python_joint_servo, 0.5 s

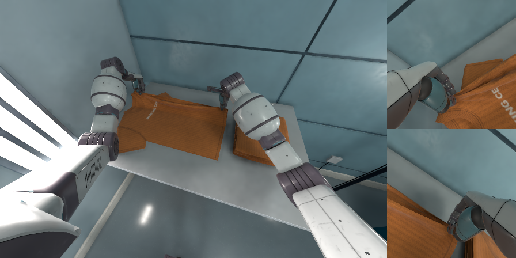R joints 76 10 -46 81 17 -83 42, 876 44 93, 0 1 -100, 100 1 0, 0, tips 22 53 151, 27 71 154, 6 67 152. L joints 69 29 12 63 27 -77 -23, 874 619 92, 0 1 -100, -100 -1 0, 0, tips 22 -51 151, 30 -71 154, 5 -69 153. Torso joints 449. Base. Head 17 49. Camera 206 23 623, 63 20 -75, 30 -96 0
right.servo_j([1.331, 0.173, -0.802, 1.417, 0.298, -1.451, 0.738])
right.gripper.move(0.000)
right.move_thumb(0.022, 0.053, 0.151)
right.move_index(0.027, 0.071, 0.154)
right.move_middle(0.006, 0.067, 0.152)
left.servo_j([1.199, 0.510, 0.217, 1.091, 0.472, -1.336, -0.410])
left.gripper.move(0.000)
left.move_thumb(0.022, -0.051, 0.151)
left.move_index(0.030, -0.071, 0.154)
left.move_middle(0.005, -0.069, 0.153)
torso.move(0.449)
base.move(0.000, 0.000, 0.000)
head.move(0.300, 0.849)

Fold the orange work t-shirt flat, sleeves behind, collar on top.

right.servo_j([1.346, 0.199, -0.791, 1.555, 0.326, -1.585, 0.760])
right.move_thumb(0.026, 0.082, 0.137)
right.move_index(0.029, 0.048, 0.144)
right.move_middle(0.006, 0.060, 0.149)
left.servo_j([1.165, 0.540, 0.242, 1.245, 0.496, -1.470, -0.366])
left.move_thumb(0.026, -0.081, 0.137)
left.move_index(0.029, -0.047, 0.144)
left.move_middle(0.006, -0.061, 0.149)
head.move(0.298, 0.849)
